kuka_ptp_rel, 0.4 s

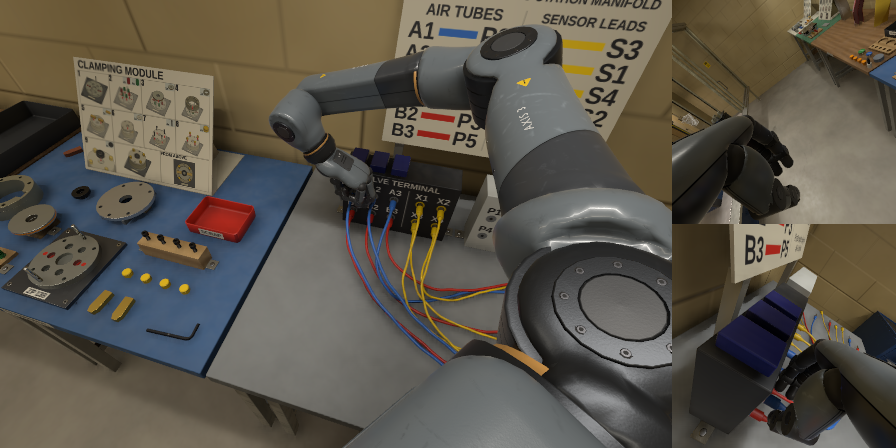R joints 83 66 -100 74 -89 101 -13, 524 -374 116, 7 -8 -99, -80 -60 -1, 23, tips 17 27 123, 25 66 124, 6 66 125, -13 40 67. L joints 117 146 -66 109 -94 111 -155, 247 524 510, 0 1 -100, -68 -73 -1, 22, tips 16 -28 124, 25 -66 124, 6 -66 124, -13 -40 66. Torso joints 716. Base. Head -35 48. Camera 115 -45 609, 55 -38 -74, -57 -82 0

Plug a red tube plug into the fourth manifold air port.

R: PTP_REL {A1 6.10, A2 6.00, A3 -0.81, A4 13.53, A5 -0.46, A6 3.04, A7 -0.53}
R: GRIP(22.4)
L: PTP_REL {A1 0.05, A2 0.20, A3 -0.16, A4 0.24, A5 0.02, A6 -0.14, A7 0.05}
L: GRIP(22.2)
SET_torso({t1 1.3})
